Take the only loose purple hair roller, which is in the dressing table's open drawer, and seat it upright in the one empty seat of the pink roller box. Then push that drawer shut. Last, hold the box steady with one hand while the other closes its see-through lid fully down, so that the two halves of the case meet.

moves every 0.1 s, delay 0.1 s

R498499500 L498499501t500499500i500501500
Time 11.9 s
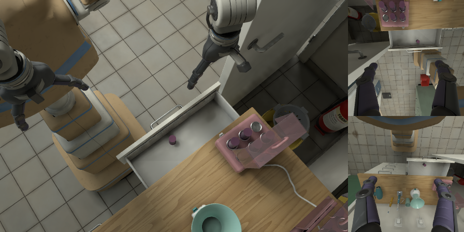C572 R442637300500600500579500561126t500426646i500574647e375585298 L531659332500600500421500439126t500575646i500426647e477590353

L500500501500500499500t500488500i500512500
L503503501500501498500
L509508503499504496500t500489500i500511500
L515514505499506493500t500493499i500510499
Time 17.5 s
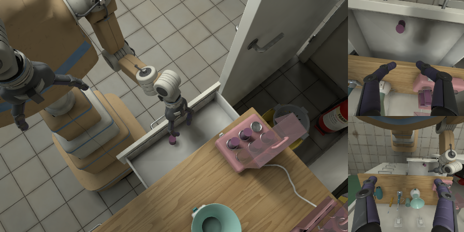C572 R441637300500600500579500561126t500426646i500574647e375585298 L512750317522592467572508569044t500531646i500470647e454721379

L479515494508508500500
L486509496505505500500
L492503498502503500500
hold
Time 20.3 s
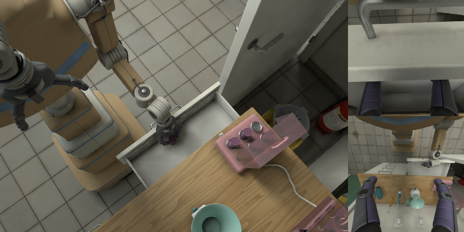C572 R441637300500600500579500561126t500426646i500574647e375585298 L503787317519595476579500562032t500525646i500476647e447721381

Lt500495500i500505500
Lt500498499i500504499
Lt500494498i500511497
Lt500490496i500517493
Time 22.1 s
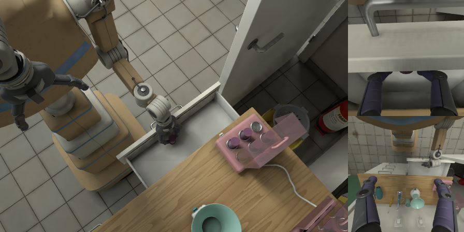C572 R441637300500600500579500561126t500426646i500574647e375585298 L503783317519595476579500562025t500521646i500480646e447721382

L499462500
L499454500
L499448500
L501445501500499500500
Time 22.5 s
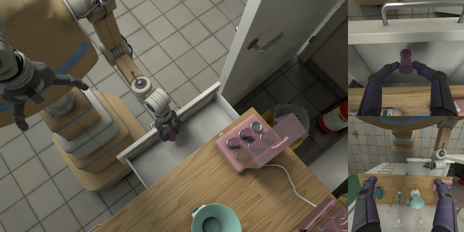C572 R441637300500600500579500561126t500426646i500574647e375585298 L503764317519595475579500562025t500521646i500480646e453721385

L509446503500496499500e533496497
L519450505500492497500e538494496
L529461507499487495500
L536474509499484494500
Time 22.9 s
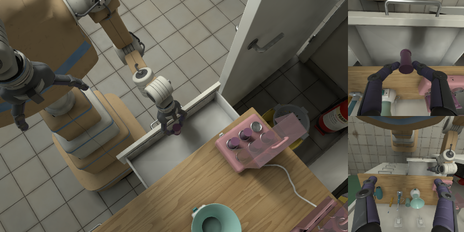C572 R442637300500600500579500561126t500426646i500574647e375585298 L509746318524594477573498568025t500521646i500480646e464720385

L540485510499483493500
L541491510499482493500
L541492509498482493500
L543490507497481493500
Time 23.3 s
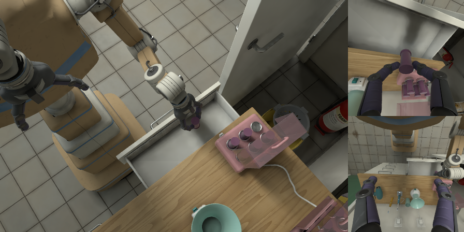C572 R442637300500600500579500561126t500426646i500574647e375585298 L529740323540590484550493586025t500521646i500480646e478715386

L543487503497481494500
L542484500497482495500
L544479496497482495500
L544476493497482495500
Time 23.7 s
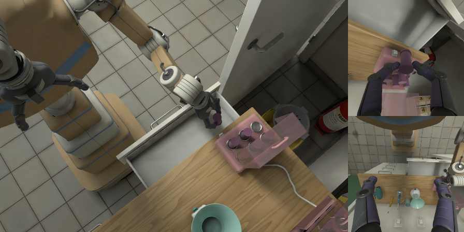C572 R442637300500600500579500561126t500426646i500574647e375585298 L549734323550587493525494597025t500521646i500480646e490709382

L545472490496481496500
L544472489495482496500
L540480491496485497500
L535491493497489497500
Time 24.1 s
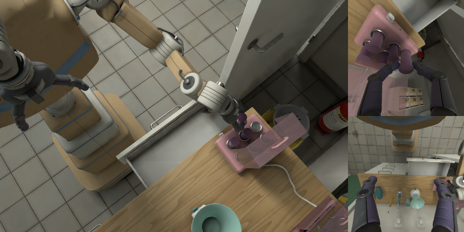C572 R442637300500600500579500561126t500426646i500574647e375585298 L568724320554584502498498600025t500521646i500480646e500698371

L527505496498494498500
L519514499
L511515501
L505510501
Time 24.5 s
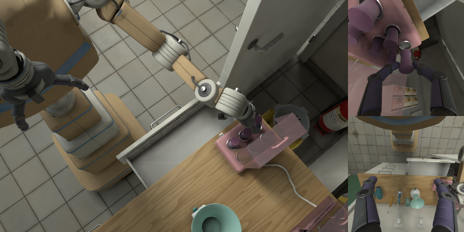C572 R442637300500600500579500561126t500426646i500574647e374585298 L578729319555583504493500600025t500521646i500480646e501694366

L501504500
hold
L498498500
hold
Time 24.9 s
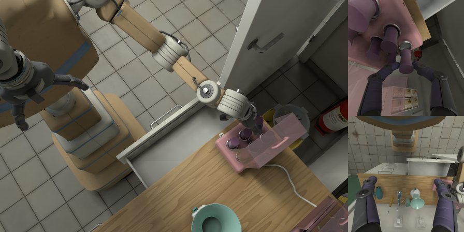C572 R442637300500600500579500561126t500426646i500574647e374585298 L579730319556583504493500600025t500521646i500480646e501694365

hold
hold
hold
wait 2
L499504501501500499500
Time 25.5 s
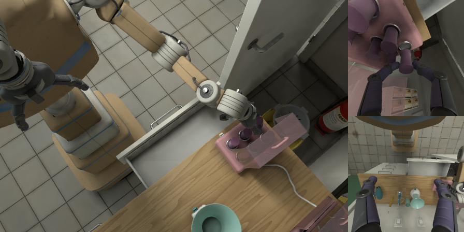C572 R442637300500600500579500561126t500426646i500574647e375585298 L579730319556583504493500600025t500521646i500480646e501695365

L501511501501500497500
L500512500
L498507500
L497504500
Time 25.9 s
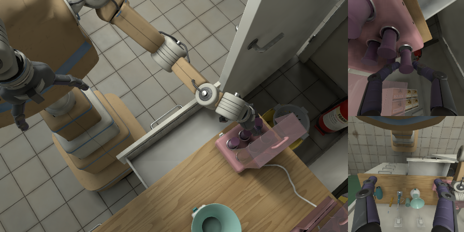C572 R442637300500600500579500561126t500426646i500574647e375585298 L580735319558582505493499600025t500521646i500480646e500696366

L496502500
L495501500
L494499501
L496499501500500502500
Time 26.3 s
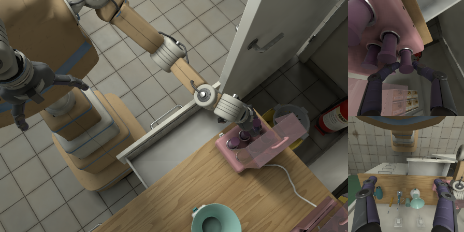C572 R442637300500600500579500561126t500426646i500574647e374585298 L579736319558582504493499600025t500521646i500480646e500696366

L498499501500500504500
L501499500500500508500
L504499501500500510500
L505499501499500512500
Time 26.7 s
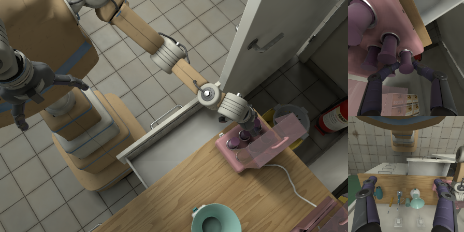C572 R442637300500600500579500561126t500426646i500574647e375585298 L579737319551586504493499600025t500521646i500480646e500695364

L506499501499500512500
L506499501499499511500
L504499501500500509500
L500498501500500505500
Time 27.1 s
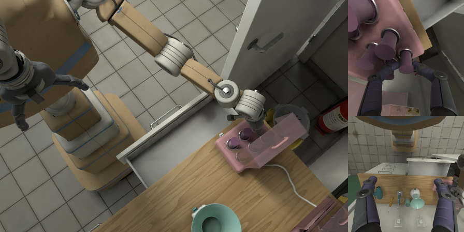C572 R442637300500600500579500561126t500426646i500574647e374585299 L582738319534594504493499600025t500521646i500480646e505683355

Lt500487495i500517494
hold
hold
hold
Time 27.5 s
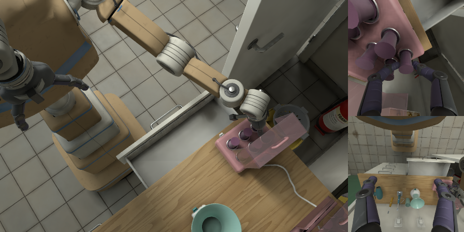C572 R442637300500600500579500561126t500426646i500574647e374585298 L582738319533594504493499600025t500521646i500479646e505681355

Lt500490497i500513496
Lt500497499i500505499
Lt500501500i500499500
Lt500503500i500497500
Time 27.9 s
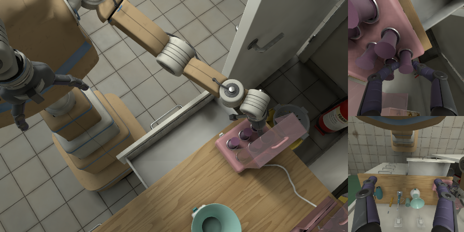C572 R442637300500600500579500561126t500426646i500574647e374585298 L582738319533594504493499600027t500522646i500478647e505682355

L498498501t500505500i500495500
hold
hold
hold
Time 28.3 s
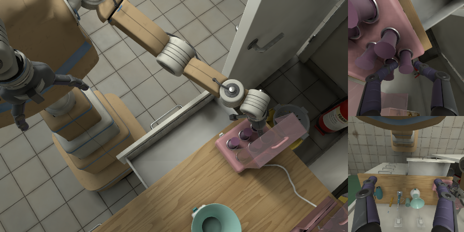C572 R442637300500600500579500561126t500426646i500574647e374585298 L582738319533594504493499600036t500527646i500474647e506681355

L497497501
L496494501
L495491501
L493485501t500501500
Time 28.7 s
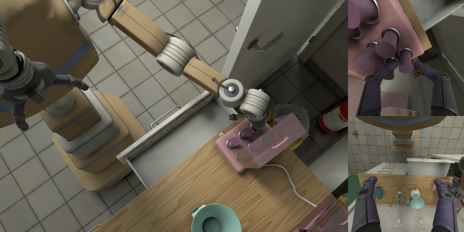C572 R442637300500600500579500561126t500426646i500574647e374585298 L582736319533594503493499600037t500527646i500473647e505682355

L490480500
L483477500500500498500
L478477500499500497500
L477480500499500497500
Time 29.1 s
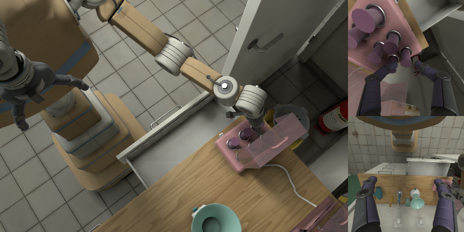C572 R442637300500600500579500561126t500426646i500574647e374585298 L576728319536593503493500600038t500528646i500473647e503688359

L479482500500500497500
L484487500500500498500
L489492500500500499500
L494495500
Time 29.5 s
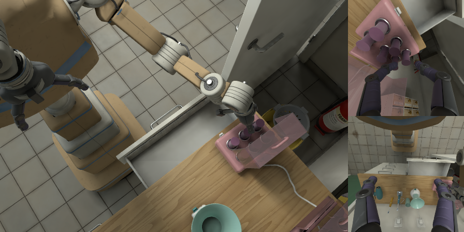C572 R442637300500600500579500561126t500426646i500574647e375585298 L570723318539592502493501600038t500528646i500473647e501692362

hold
hold
hold
L495500501501501499500
L492503503501503499500
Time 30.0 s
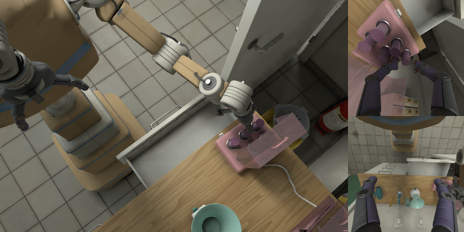C572 R442637300500600500579500561126t500426646i500574647e375585298 L569723318539592502493500600038t500528646i500473647e501693362

L486508507502505498500
L479513510503507497500
L472519513505510496500
L467522515506512496500
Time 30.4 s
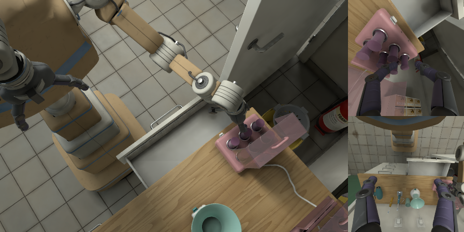C572 R442637300500600500579500561126t500426646i500574647e375585298 L563728321542591502502497600038t500528646i500473647e496701370

L463525517506514496500
L459528519505515495500e480521542
L458527520504515496500
L457526521503516497500
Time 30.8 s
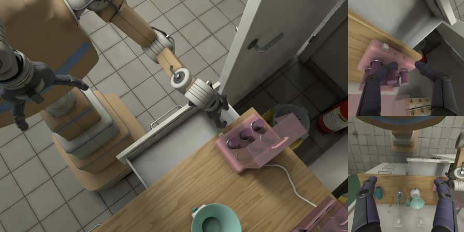C572 R441637300500600500579500561126t500426646i500574647e375585298 L547739329549587500522488597038t500528646i500473647e488710388

L457524520502516498500
L456522520500515498500
L457520521499515499500
L455521521498516500500
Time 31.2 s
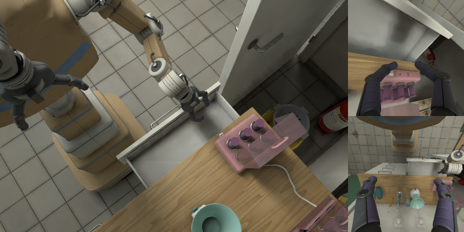C572 R441637300500600500579500561126t500426646i500574647e375585298 L529750337551586489543486589038t500528646i500473647e477712408

L456520521497516501500
L455520521497516501500
L456519521497515501500e449491535
L457520520497515500500e455485534
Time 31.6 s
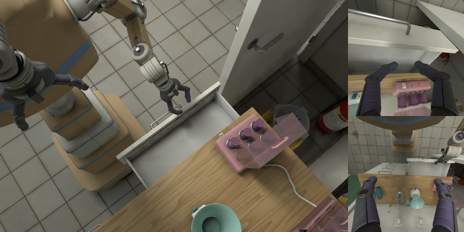C572 R441637300500600500579500561126t500426646i500574647e375585298 L511759345546585475563489577038t500528646i500473647e458710425

L460526518497513500500e468483529
L469531513498511500500e484486520
L481536506499508501500e492496506
L492538501e497504495
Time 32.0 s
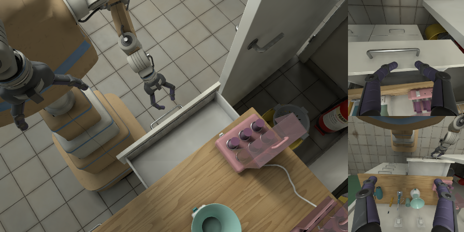C572 R441637300500600500579500561126t500426646i500574647e375585298 L496771352540584464576492565038t500528646i500473647e449705433

L498535498
L500527497
L500518498
L500511499
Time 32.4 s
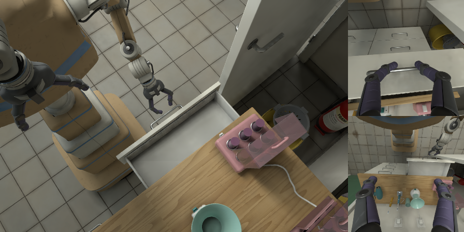C572 R442637300500600500579500561126t500426646i500574647e375585298 L496784351538585463577493563038t500528646i500473647e448708430

L500504499
hold
hold
hold
hold
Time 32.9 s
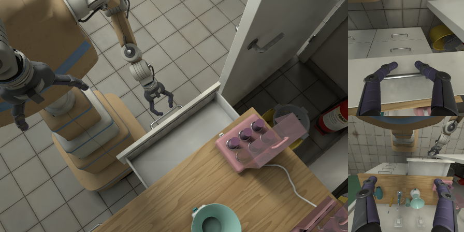C572 R441637300500600500579500561126t500426646i500574647e375585298 L496787350538585463577493563038t500528646i500473647e449709428

L499499500
hold
L499499500
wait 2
L502499497
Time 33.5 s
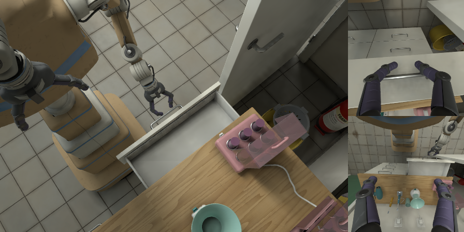C572 R441637300500600500579500561126t500426646i500574647e375585298 L496787350538585463577493563038t500528646i500473647e449709428

L504499493
L507498489499501500500
L510498486
L514498483500501499500
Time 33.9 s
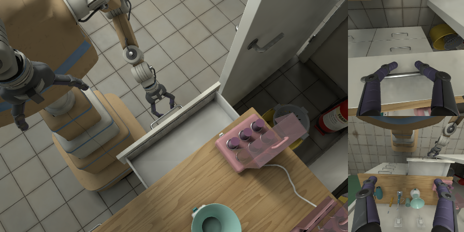C572 R441637300500600500579500561126t500426646i500574647e375585298 L499787347538584462577493563038t500528646i500473647e452711425

L516497478500501499500
L522496470499502499500
L524496467499503500500
L526496465499504500500
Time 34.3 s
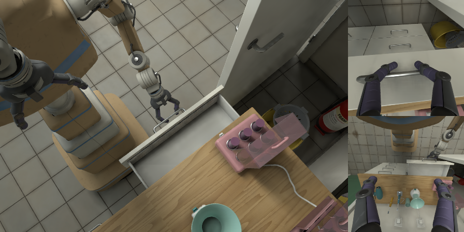C572 R441637300500600500579500561126t500426646i500574647e375585298 L505788340538584462578493562037t500527645i500473647e457714417

L525496466500504500500t500501501
L525496466500504499500
L525496466499504499500
L524496467499504500500e517504467
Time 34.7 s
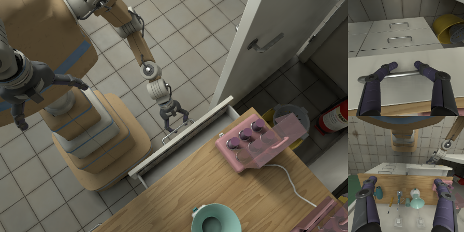C572 R441637300500600500579500561126t500426646i500574647e375585298 L514788327537584461580493560037t500527646i500473647e465717406

L523496468500504500500t500502501e517503467
L520496471500504500500e516501471
L517496476
L513496483t500502501
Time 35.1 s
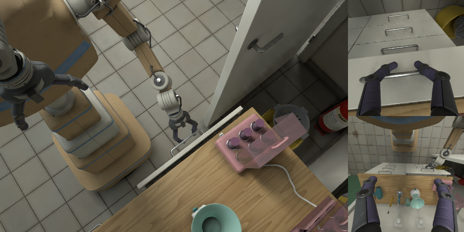C572 R441637300500600500579500561126t500426646i500574647e375585298 L522788317535584460582493557037t500527646i500473647e470718395

L509496487
L505496491t500503501
hold
hold
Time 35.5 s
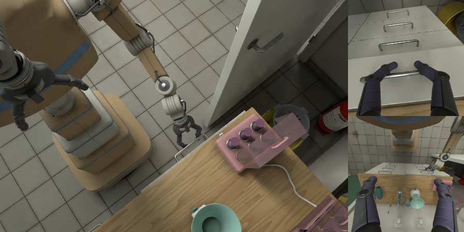C572 R441637300500600500579500561126t500426646i500574647e375585298 L525788314535585460582493557037t500527646i500473647e472718393

Lt500503500
hold
L504497494t500503500
L505497492
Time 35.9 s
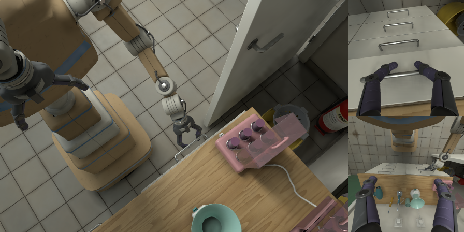C572 R441637300500600500579500561126t500426646i500574647e375585298 L525788313535585460582493557037t500527646i500473647e472717392

L506496491t500504501
L506496492
L506496492
L506496492
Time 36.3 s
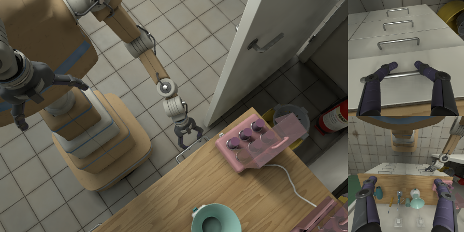C572 R441637300500600500579500561126t500426646i500574647e375585298 L526788311535585460582493557038t500527646i500473647e473717390

L506496492
L506496492
L506496492
L506496492
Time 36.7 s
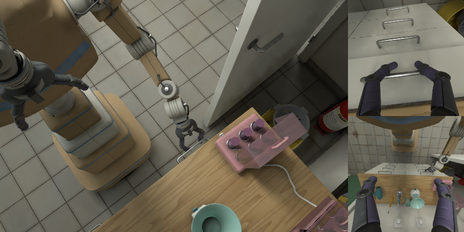C572 R441637300500600500579500561126t500426646i500574647e375585298 L528788310535585460582493557038t500528646i500473647e474717388

L506496492
L506496492
L506496492
L505496492
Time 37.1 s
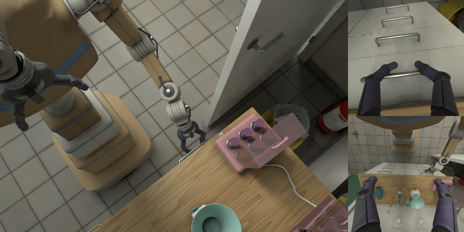C572 R442637300500600500579500561126t500426646i500574647e375585298 L529788308535585460582493557038t500528646i500473647e475716386

L505496493
L506496492
L499498500500501500500
L499497500
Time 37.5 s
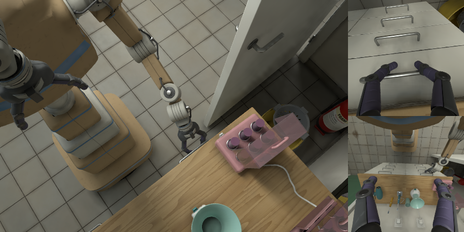C572 R441637300500600500579500561126t500426646i500574647e375585298 L529788308536584460581493558038t500528646i500473647e475716386

L500498500500502500500
hold
Lt500501500
L500497499
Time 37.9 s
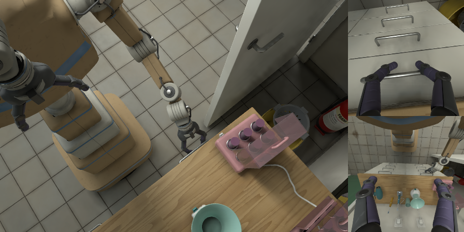C572 R442637300500600500579500561126t500426646i500574647e375585298 L529788308535584460582493557040t500530647i500473647e475716386

L499496500500501499500
L497494503t500499500
L494491507
L489487513
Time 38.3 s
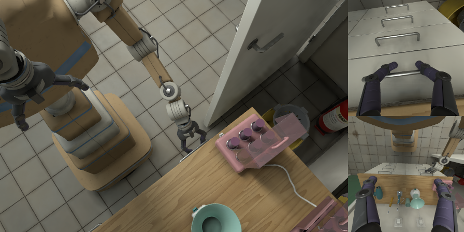C572 R442637300500600500579500561126t500426646i500574647e375585298 L529787308535584459582493556040t500529646i500473647e475717387

L487481516498501499500t500499500
L491471514494500497500
L498461509490499494500
L505454502487499492500
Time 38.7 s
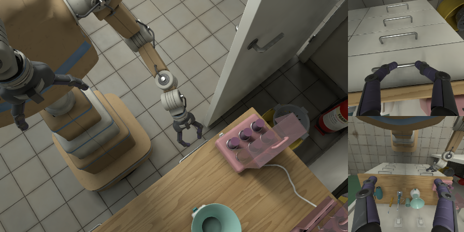C572 R441637300500600500579500561126t500426646i500574647e375585298 L526775314539579453582493557038t500528646i500473647e470717400

L510449497485500491500e495497518
L514447493484500491500
L516448490483500490500
L519451487483500490500
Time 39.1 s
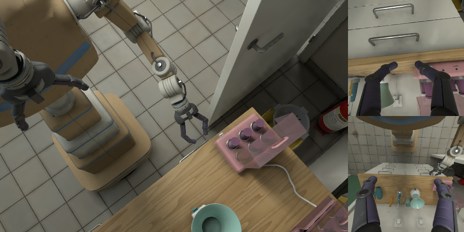C572 R441637300500600500579500561126t500426646i500574647e375585298 L531753311548561438581496558038t500528646i500473647e469716407

L522453484484500490500
L523455482484501490500
L523457480484502490500
L523459480485501491500
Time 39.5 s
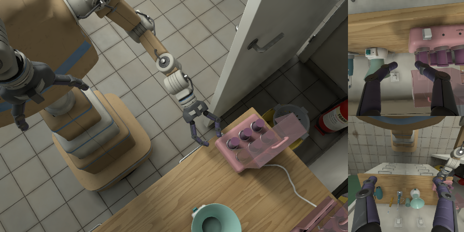C572 R442637300500600500579500561126t500426646i500574647e375585298 L542734303554538425581498558038t500528646i500473647e473715404

L522464481487501492500
L519473481490501494500
L516484481494501496500
L514492480
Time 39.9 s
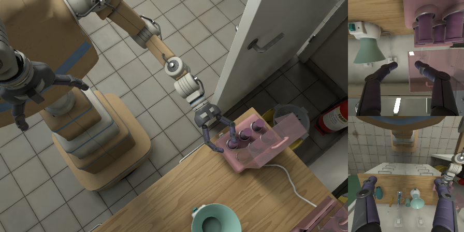C572 R442637300500600500579500561126t500426646i500574647e375585298 L551723295556522420582499557038t500528646i500473647e479714397

L512496481
L508498486
L504498491
hold
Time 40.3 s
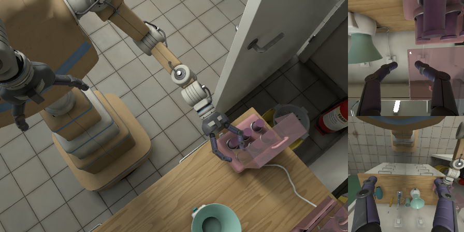C572 R442637300500600500579500561126t500426646i500574647e375585298 L555722289556521420582499557038t500528646i500473647e482713390

L499498500
hold
L499498500
hold
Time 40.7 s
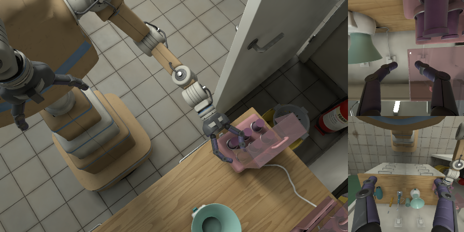C572 R441637300500600500579500561126t500426646i500574647e375585298 L556722288556521420582499557038t500528646i500473647e483713390

L496498498
L494498497
L490498495
L487498492e492505491
L483498488
